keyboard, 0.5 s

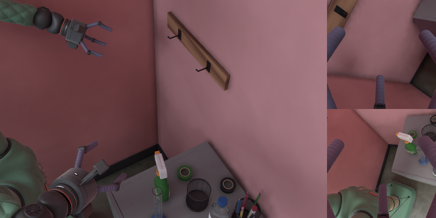R -149 733 417, 37 50 79, 90 1 -43, 102. L -219 864 1011, 91 40 -11, -19 18 -97, 102. Camera 2156, -1 78 63, 100 1 0

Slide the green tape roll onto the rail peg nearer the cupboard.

L> d47 f90 s41 k16 q6 j10 x10
